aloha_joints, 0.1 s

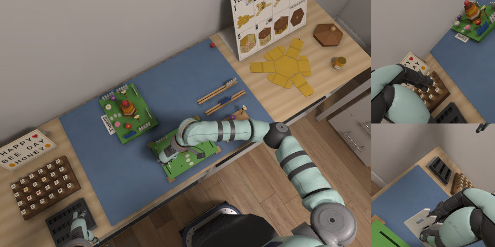R joints 71 31 -56 86 107 -71 -8, 494 44 129, 0 7 -100, 5 100 7, 0, tips 12 34 104, 19 45 105, 4 44 105. L joints 17 122 -12 130 97 -49 65, 418 354 251, 0 0 -100, -100 0 0, 81, tips 13 10 103, 18 -89 104, 3 -89 105. Torso joints 244. Base. Camera 304 80 1098, 27 -17 -95, -52 -85 0
[0.295, 2.133, -0.202, 2.265, 1.696, -0.853, 1.139, 1.00, 0.013, 0.010, 0.103, 0.018, -0.089, 0.104, 0.003, -0.089, 0.105, 1.245, 0.544, -0.979, 1.502, 1.871, -1.247, -0.133, 0.00, 0.012, 0.034, 0.104, 0.019, 0.045, 0.105, 0.004, 0.044, 0.105, 0.244, 0.000, 0.000, 0.000]

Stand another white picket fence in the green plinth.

[0.295, 2.133, -0.200, 2.266, 1.696, -0.853, 1.140, 1.00, 0.013, 0.010, 0.103, 0.018, -0.089, 0.104, 0.003, -0.089, 0.105, 1.178, 0.471, -0.996, 1.429, 1.829, -1.208, -0.259, 0.00, 0.013, 0.046, 0.099, 0.018, 0.038, 0.102, 0.004, 0.038, 0.102, 0.244, 0.000, 0.000, 0.000]
